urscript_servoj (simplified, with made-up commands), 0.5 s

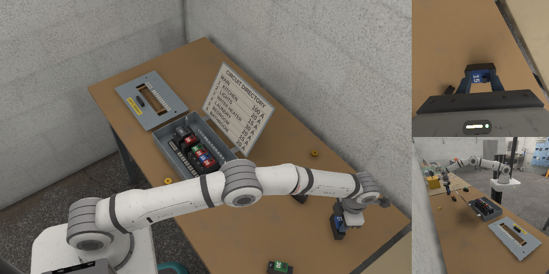R joints 96 69 45 0 66 7, -13 -738 932, 0 0 -100, -98 21 0, 39. Torso joints 593. Base. Camera -388 -218 2019, 60 -13 -79, -24 -97 -2
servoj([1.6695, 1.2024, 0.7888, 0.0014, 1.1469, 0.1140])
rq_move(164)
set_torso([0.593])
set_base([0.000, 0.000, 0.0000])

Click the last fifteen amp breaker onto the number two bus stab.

servoj([1.5834, 0.8885, 1.1705, 0.0016, 1.0849, -0.1950])
rq_move(190)
